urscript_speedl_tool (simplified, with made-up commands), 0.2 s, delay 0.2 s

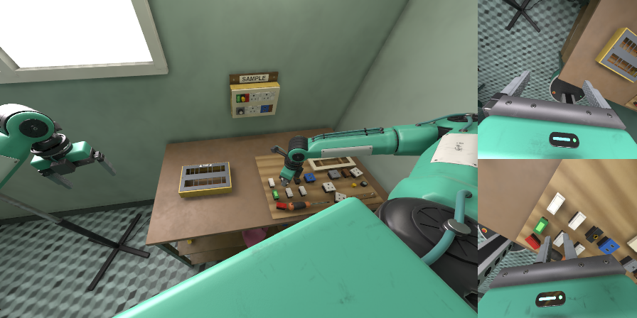R 211 608 399, 0 100 1, 56 0 83, 24. L -468 419 287, 0 100 0, 91 0 41, 110. Base. Head -24 49. Camera 714, 0 75 66, 100 0 0

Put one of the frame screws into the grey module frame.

right: speedl(in_tool([-0.218, 0.092, 0.000, -0.01, -0.03, -0.51]), a=5)
right: rq_move(200)
left: speedl(in_tool([0.000, 0.000, 0.000, 0.00, 0.00, 0.00]), a=5)
left: rq_move(0)
set_base([0.000, 0.000, 0.00])
set_head([0.00, 0.00])
